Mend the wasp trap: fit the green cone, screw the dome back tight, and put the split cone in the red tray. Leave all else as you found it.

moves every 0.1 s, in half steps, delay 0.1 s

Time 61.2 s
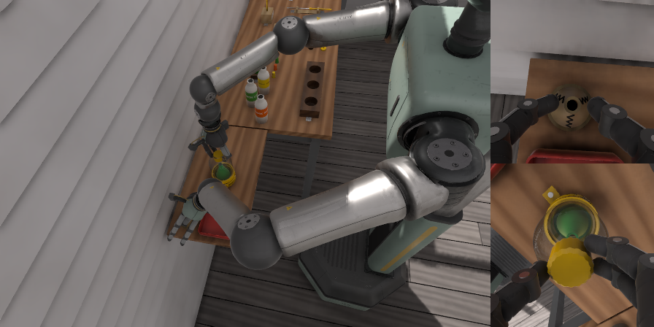C556 R458719405500600500432500573036t500471645i523520647m500525646r477580645e521630440 L427743359443582511520500598025t500523645i523400631m500480646r477400631e495635298

R505498503500484500500t500494500i500511500m500506500r500514492
R503498504500464500500t500498500i500506500r500513491
R501498504500444500500t500501500r500511491
R500498502500420500500t500502500r500508493
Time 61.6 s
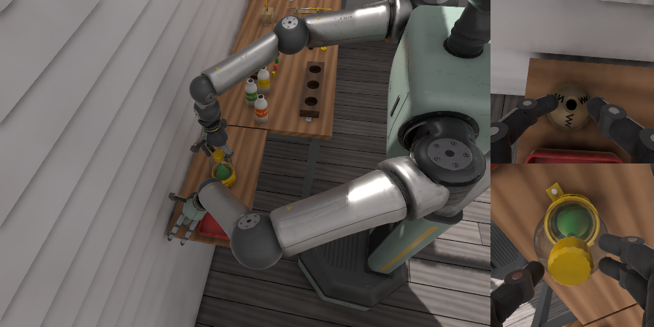C556 R458719405500600500422500563049t500465645i523531647m500532646r477594636e521629439 L427743359443582511520500598025t500522645i523400631m500480646r477400631e495635298

R500500502500404500500r500506495e501480484
R500498502498394502500 Le499500504
R500496502498394500500
R500496500498396500500e500492478 L500494502
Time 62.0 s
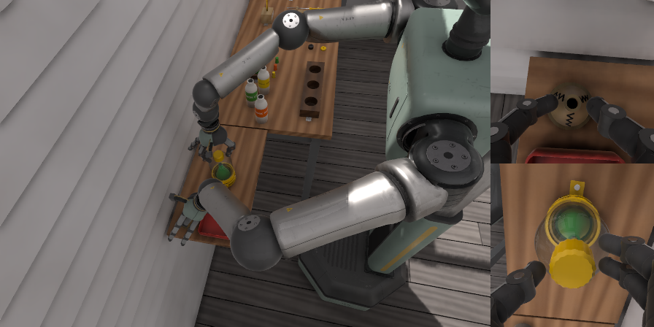C556 R456719405500600500400500490048t500466645i523532647m500532646r477602629e520624438 L427743359443582511520500598025t500522645i523400631m500479646r477400631e495635298

R502502498500394500500
R500498498500392502500
R502498498500394502500
R504498497498394500500e499498484
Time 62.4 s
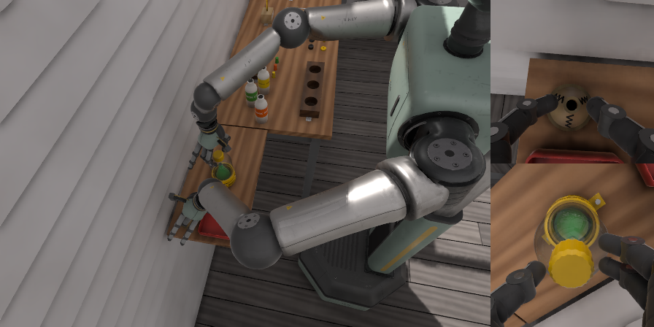C556 R455719404500600500437500422048t500467645i523532647m500532646r477602629e520621435 L427743359443582511520500598025t500522645i523400631m500479646r477400631e495635298

R506498497498396500500e500506488
R506498497498396500500e500508488
R506498497500394502500e500510490
R506498497500392502500
